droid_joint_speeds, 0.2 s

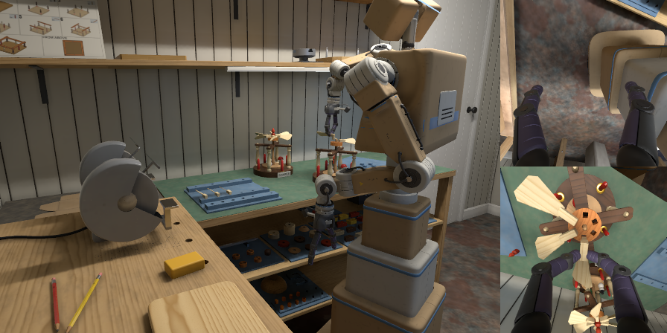R joints 118 28 -123 96 -66 19 64, 435 -262 1018, 5 1 -100, -1 100 1, 5, tips 0 -12 145, 0 10 146. L joints -34 -7 0 115 32 -78 54, 130 290 705, 0 0 -100, 0 -100 0, 126, tips 0 75 146, 0 -74 147. Torso joints 557. Base. Camera -397 1200 1263, 67 -71 -24, -73 -68 -1

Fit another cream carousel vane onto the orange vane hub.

[-0.07, -0.02, -0.01, -0.04, 0.04, -0.05, -0.01, 1.00, 0.000, -0.004, 0.009, 0.000, 0.003, 0.006, 0.00, 0.00, 0.00, 0.00, 0.00, 0.00, 0.00, 0.00, 0.000, 0.000, 0.000, 0.000, 0.000, 0.000, 0.000, 0.000, 0.000, 0.00]
